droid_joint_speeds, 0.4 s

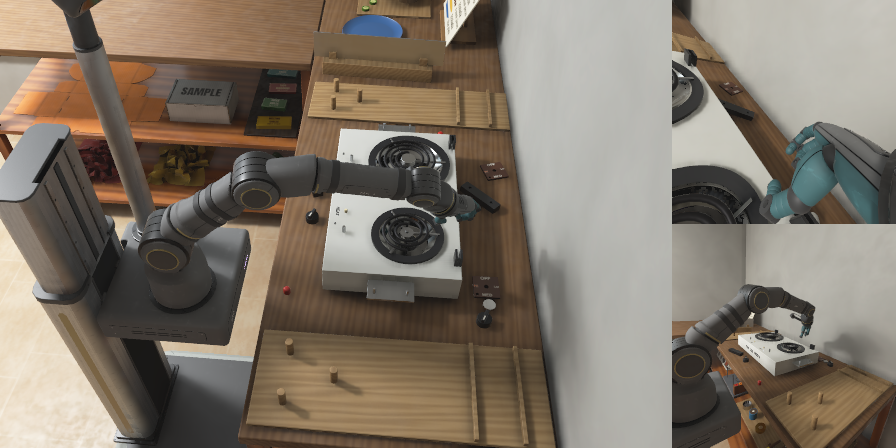R joints -3 42 7 61 19 44 -19, 652 142 132, -5 20 -98, 95 32 2, 25, tips 13 14 90, 13 65 92, 5 37 62. Torso joints 490. Base. Camera 480 -794 1140, -6 67 -74, 100 9 0

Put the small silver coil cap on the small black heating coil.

[0.19, 0.45, -0.18, -0.61, 0.11, 0.01, 0.48, 0.69, 0.000, 0.000, 0.000, 0.000, 0.000, 0.000, 0.000, 0.000, 0.000, 0.000, 0.000, 0.000, 0.000]
